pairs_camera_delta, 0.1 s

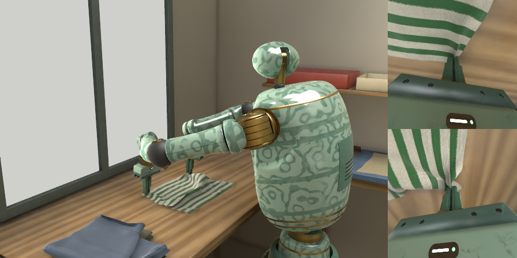R -22 197 1906, -7 95 30, -91 -19 37, 2. L -195 253 1694, -7 95 30, -62 20 -76, 3. Base. Camera 685, -1 -97 -25

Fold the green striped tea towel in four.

R: position x=+0 y=+0 z=+0 rotation rx=+0.0 ry=+0.1 rz=+0.0 grip=+16 | L: position x=+1 y=+0 z=+0 grip=+15
